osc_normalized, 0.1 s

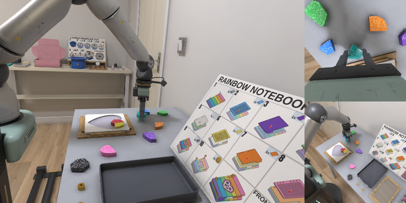R 117 -531 40, 0 0 -100, -98 21 0, 46. Base. Camera -684 -317 349, 91 -29 -29, -28 -96 8

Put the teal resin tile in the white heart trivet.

[-0.010, 0.020, 0.048, -0.001, 0.000, -0.088, 0.27, 0.000, 0.000, 0.000]
